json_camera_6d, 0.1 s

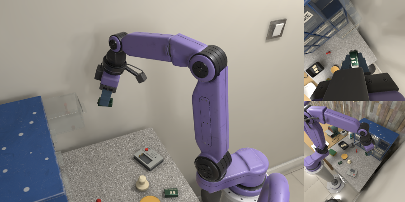R -149 -8 959, -29 70 65, 5 -66 75, 25. Camera 878, 1 -79 -61
{"arm": {"position": [-0.149, -0.008, 0.959], "rotation": [-0.956, -0.250, -0.153, 0.054, -0.664, 0.746], "gripper": 0.025}}

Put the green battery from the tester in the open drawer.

{"arm": {"position": [-0.181, -0.031, 0.941], "rotation": [-0.949, -0.156, -0.275, -0.102, -0.672, 0.733], "gripper": 0.000}}
